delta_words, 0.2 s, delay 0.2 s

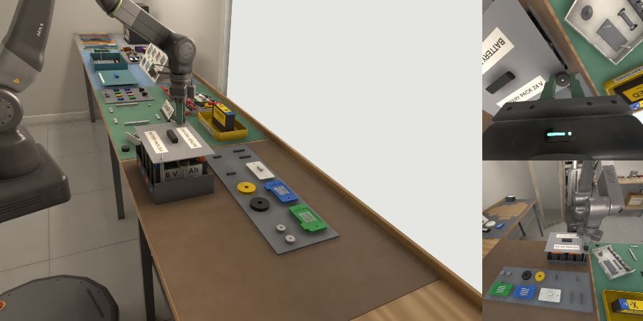R -166 431 1053, 0 100 0, 4 0 100, 26. Base. Camera 1433, 4 48 88, 100 -8 0

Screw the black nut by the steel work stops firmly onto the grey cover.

R right 1 away 1 cw 56 close 26 B500500500
